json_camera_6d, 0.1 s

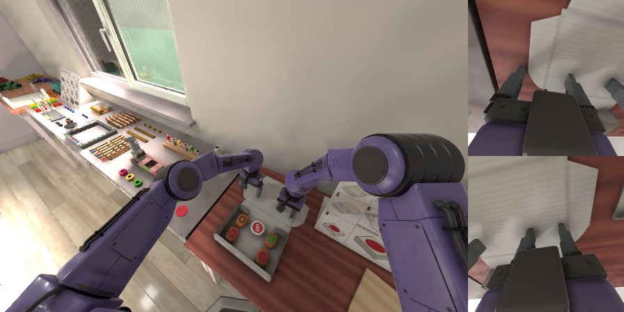R 231 246 699, 0 74 67, 82 39 -42, 49. L 81 168 773, 4 76 65, 82 35 -45, 83. Base. Camera 667, 0 -74 -67
{"right": {"position": [0.231, 0.246, 0.699], "rotation": [0.571, -0.552, 0.608, 0.821, 0.386, -0.421], "gripper": 0.049}, "left": {"position": [0.081, 0.168, 0.773], "rotation": [0.571, -0.554, 0.606, 0.820, 0.348, -0.455], "gripper": 0.083}, "base": [0.000, 0.000, 0.000]}

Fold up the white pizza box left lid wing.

{"right": {"position": [0.231, 0.256, 0.707], "rotation": [0.571, -0.549, 0.611, 0.821, 0.385, -0.421], "gripper": 0.049}, "left": {"position": [0.083, 0.174, 0.779], "rotation": [0.571, -0.554, 0.606, 0.820, 0.348, -0.454], "gripper": 0.083}, "base": [0.000, 0.000, 0.000]}
